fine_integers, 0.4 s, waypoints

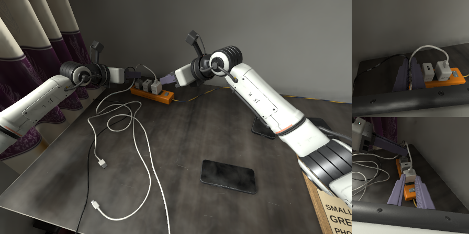R 676 86 119, 54 64 -54, 76 -65 0, 24. L 748 224 90, 81 -37 -44, -35 -93 15, 6. Base. Head 5 44. Camera 151 7 435, 72 6 -69, 9 -100 0
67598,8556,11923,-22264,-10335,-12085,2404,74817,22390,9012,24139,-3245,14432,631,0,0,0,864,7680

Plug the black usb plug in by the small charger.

67627,8595,11864,-22269,-10335,-12078,2404,74663,22574,8649,24690,-3704,14387,29,-6,9,5,868,7656
